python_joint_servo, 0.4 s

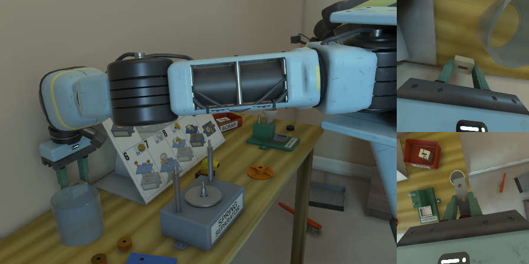R joints 108 63 -88 124 -117 69 50, 509 -256 134, 46 12 -88, 26 -97 0, 25. L joints 115 54 -106 60 -82 72 -164, 590 509 59, 6 0 -100, -20 98 -1, 42. Torso joints 419. Base. Camera -155 798 493, 68 -62 -39, -69 -72 -4
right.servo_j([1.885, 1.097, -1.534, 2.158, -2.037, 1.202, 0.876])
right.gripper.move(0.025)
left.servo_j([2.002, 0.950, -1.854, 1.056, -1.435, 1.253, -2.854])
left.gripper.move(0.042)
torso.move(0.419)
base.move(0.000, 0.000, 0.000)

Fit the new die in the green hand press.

right.servo_j([1.891, 1.099, -1.530, 2.164, -2.033, 1.208, 0.877])
right.gripper.move(0.019)
left.servo_j([2.210, 1.125, -1.873, 1.331, -1.473, 1.375, -2.755])
left.gripper.move(0.038)
torso.move(0.417)
